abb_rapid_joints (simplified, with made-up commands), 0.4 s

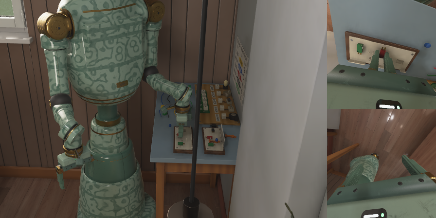R joints 9 4 17 94 138 126 118, 372 -360 61, 0 0 -100, 0 -100 0, 110. L joints -1 -3 -6 101 39 -122 99, 333 192 41, 0 -1 -100, -78 63 0, 14. Torso joints 463. Base. Camera 1459 -831 972, -69 56 -47, 62 78 2
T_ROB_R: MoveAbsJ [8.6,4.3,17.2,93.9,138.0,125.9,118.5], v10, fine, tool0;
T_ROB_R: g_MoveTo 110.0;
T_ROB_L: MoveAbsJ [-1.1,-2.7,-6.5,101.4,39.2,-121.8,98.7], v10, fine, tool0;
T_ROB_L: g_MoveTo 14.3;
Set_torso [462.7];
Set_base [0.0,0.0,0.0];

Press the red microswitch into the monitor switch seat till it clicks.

T_ROB_R: MoveAbsJ [8.6,4.3,17.1,93.8,137.9,125.9,118.5], v10, fine, tool0;
T_ROB_L: MoveAbsJ [-0.7,-2.1,-6.5,100.4,39.1,-120.5,98.1], v20, fine, tool0;
T_ROB_L: g_MoveTo 0.2;
Set_base [0.1,0.0,0.0];
